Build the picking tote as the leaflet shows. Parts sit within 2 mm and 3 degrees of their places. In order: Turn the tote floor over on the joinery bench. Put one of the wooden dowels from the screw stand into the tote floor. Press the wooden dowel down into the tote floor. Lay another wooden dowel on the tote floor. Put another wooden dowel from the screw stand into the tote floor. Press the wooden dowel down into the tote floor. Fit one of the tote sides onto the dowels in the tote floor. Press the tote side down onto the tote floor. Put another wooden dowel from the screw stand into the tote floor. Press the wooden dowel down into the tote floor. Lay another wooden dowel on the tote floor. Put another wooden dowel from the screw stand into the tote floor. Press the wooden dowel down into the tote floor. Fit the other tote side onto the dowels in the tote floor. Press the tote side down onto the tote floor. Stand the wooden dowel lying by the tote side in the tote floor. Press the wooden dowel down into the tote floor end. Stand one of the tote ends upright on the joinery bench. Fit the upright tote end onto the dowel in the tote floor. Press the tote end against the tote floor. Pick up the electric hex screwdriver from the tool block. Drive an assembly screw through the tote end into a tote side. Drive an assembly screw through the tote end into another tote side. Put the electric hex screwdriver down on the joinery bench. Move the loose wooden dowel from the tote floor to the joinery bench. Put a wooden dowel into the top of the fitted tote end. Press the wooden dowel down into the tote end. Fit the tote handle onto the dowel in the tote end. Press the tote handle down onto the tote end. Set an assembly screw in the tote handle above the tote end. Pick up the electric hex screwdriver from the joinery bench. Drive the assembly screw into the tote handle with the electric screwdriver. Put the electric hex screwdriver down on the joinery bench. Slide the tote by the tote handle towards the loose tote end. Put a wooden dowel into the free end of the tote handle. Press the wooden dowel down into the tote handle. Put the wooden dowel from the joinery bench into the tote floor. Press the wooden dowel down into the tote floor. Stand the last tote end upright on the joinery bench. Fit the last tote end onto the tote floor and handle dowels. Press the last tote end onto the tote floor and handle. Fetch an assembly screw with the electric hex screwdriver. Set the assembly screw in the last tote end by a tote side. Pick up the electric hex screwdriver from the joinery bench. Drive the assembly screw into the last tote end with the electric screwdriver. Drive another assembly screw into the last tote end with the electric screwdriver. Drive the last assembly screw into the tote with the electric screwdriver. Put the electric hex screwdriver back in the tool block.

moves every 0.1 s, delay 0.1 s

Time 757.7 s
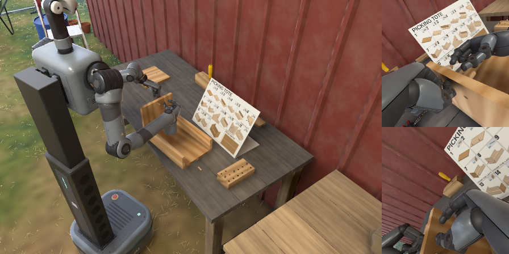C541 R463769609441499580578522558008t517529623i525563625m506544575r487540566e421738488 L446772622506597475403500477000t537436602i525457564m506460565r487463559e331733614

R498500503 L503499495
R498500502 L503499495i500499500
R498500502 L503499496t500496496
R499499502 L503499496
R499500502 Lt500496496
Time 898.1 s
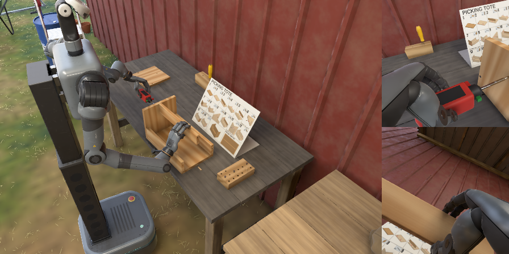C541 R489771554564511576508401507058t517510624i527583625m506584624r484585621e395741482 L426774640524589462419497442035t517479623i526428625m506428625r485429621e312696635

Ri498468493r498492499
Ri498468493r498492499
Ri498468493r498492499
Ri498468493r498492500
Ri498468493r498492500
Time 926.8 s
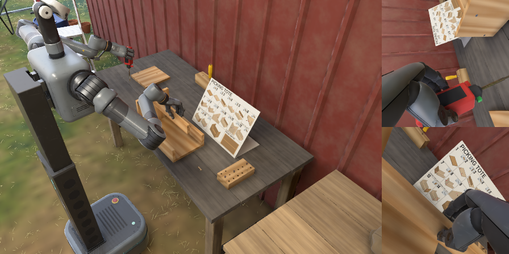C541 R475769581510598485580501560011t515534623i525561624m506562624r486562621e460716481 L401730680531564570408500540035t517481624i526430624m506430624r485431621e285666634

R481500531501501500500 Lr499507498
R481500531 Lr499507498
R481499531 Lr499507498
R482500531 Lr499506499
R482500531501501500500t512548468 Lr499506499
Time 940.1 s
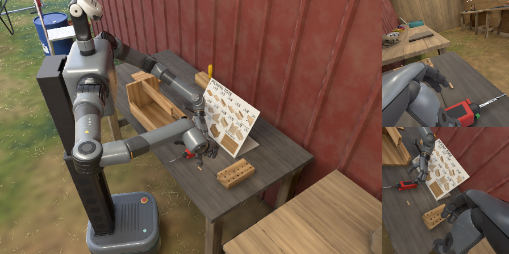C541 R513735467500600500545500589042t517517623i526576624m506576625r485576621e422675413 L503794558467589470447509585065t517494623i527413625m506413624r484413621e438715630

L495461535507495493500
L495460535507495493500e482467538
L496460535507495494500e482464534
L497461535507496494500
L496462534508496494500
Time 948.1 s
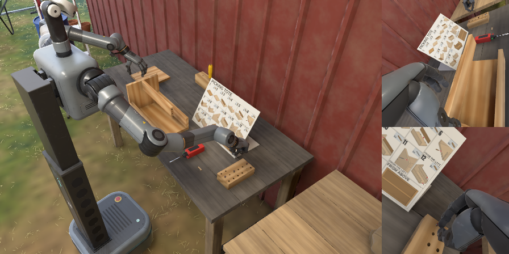C541 R558784518502600502583497555000t518535622i524556623m506544575r487540566e464704461 L416743651500600500402500519065t517494623i527413625m506413624r484413621e308671647

R528527484500519499500
R526525485500518499500
R516516491500511500500
hold
hold
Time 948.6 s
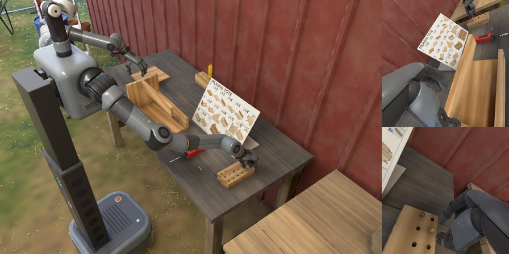C541 R570796512502600503595497531007t517530623i525563625m506544575r487540567e467714477 L417743651500600500402500519065t517494623i527413625m506413624r484413621e308671647

hold
hold
Lt500499501i500499500
Lt515492502i501490499m500496501
Lt543468495i503474494m500481502r499489499
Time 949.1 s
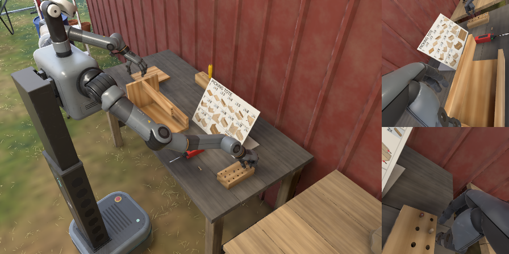C541 R570796512503600502595497531007t517530623i525563625m506544575r487540567e467714477 L416743651500600500402500519065t517494624i527413625m506413624r484413621e308671647

R500500500 Lt554444478i504458483m500459495r497473496
Lt537428460i504460478m500450485r496454484
Lt500432456i503472480m500462482r496461482
Lt485457471i502487488r498478486
Lt487483489i500497496m500491491r499490491
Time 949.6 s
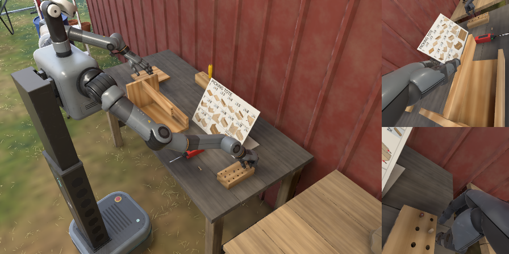C541 R570796512503600502595497531007t517530623i525563625m506544575r487540567e467714477 L416743651500600500402500519034t572409581i533361601m506356611r479365606e308671647

Lt494497500i498521514m500502502r500496496
Lt498510511i493564518m500548519r502524514
Lt492521519i492591486m500596500r507578513
Lt480530522i494573454m500594458r508599474
Lt478522514i498533453m500555443r505570445
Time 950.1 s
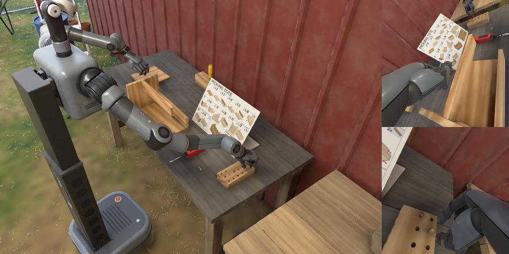C541 R570796512503600502595497531007t517530623i525563625m506544575r487540567e467714477 L416743651500600500402500519000t555419594i524453592m506446607r486438612e308671647

Lr501525448
Lt494505501
Lt497504502m500500493r500500492
R500501500 Lt498504502
R501506502 Lt498503502i500500498r500500499
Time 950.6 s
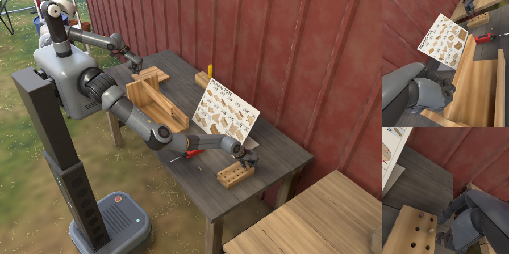C541 R570796512503600502595497531007t517530623i525563625m506544575r487540567e467714477 L416743651500600500402500519000t540433601i525458569m506460567r487463560e308671647

R501512504 Lt499502501
R500514504 Lt499501500i500500498
R500512501 Lt499500500i500500498
R500510500 Lt498499500i500500498
R500509499 Li500500498
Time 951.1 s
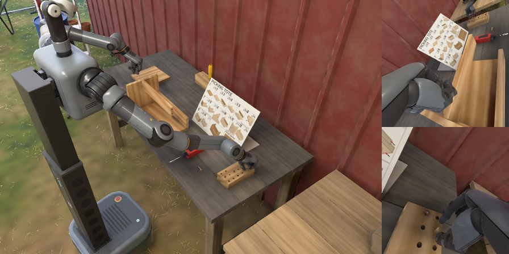C541 R570802513503600502595497531007t517530623i525563625m506544575r487540567e468715483 L417743651500600500402500519000t539436602i525458567m506460565r487463559e308671647

R500505500 Li500500498
R500502500
Lt499499499i500500498
hold
Rt500502500i500499500
Rt500504500i500496500
hold
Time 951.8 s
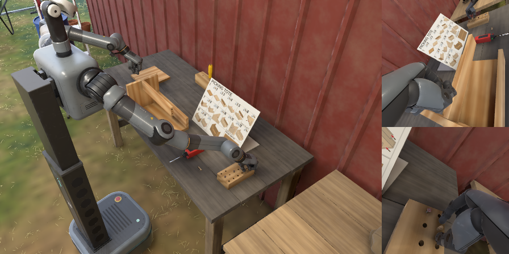C541 R570804513503600502595497531007t517530623i525563625m506544575r487540567e469716486 L416743651500600500402500519000t538436602i525457566m506460565r487463559e308671647

Rt500504500i500496500
Rt500503500i500496500
Rt500503500i500496500
Rt500503500i500496500
Rt500504500i500501500
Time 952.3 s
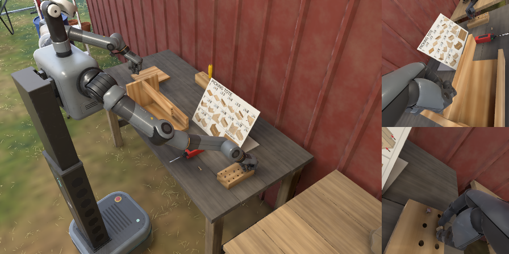C541 R570804513503600502595497531000t517535623i524557625m506544575r487540567e469716486 L417743651500600500402500519000t538436602i525457566m506460565r487463559e308671647

Rt500502500i500497499r500500499
Rt501505498i500493497m500500497r500500497
hold
Rt501506498i500492498m500500497r500500497
Ri499494498m500500497r500500497
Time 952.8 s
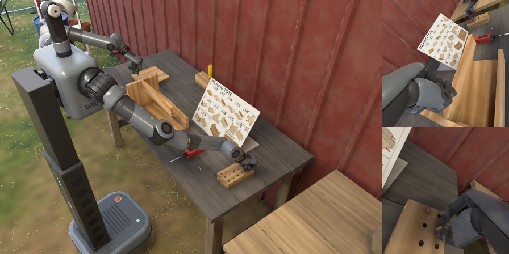C541 R570804513503600502595497531000t517537623i524555624m506544573r487540565e469716486 L417743651500600500402500519000t538436602i525457566m506460565r487463559e308671647

Rm500500497r500500497
Rm500500497r500500497
hold
Rm500500497r500501498
hold
R500499500
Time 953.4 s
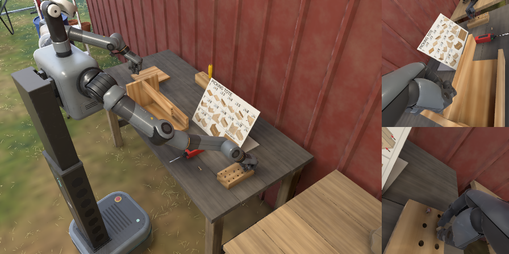C541 R570804513503600502595497531000t516537623i524555624m506544568r487541560e469716486 L417743651500600500402500519000t538436602i525457566m506460565r487463559e308671647

R500496500m500501498r500501498
R500491500
R499489500
R499489500
R500486500
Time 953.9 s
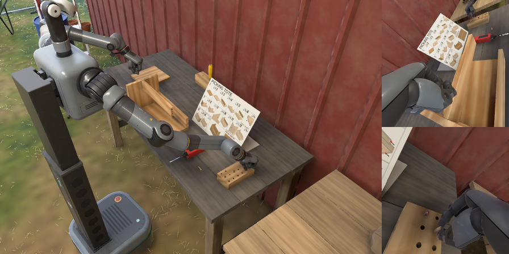C541 R570801513503600502595497531000t516537623i524555624m506545565r487542558e468715483 L417743651500600500402500519000t538436602i525457566m506460565r487463559e308671647

R500485500
R500490500
hold
hold
hold
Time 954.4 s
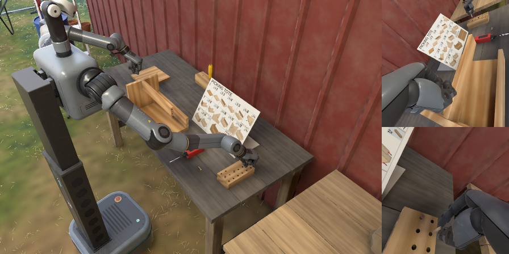C541 R570795513503600502595497531000t516537623i524555624m506545565r487542558e467714478 L417743651500600500402500519000t538436602i525457566m506460565r487463559e308671647

hold
R485495512505502506500 L497500513497495500500
R469490524510504512500e492497478 L493500526493490500500
R463489527511504514500 L490500533491487500500
R462489528512504515500 L490500536490486500500
R463489528512504515500 L491503535491486500500
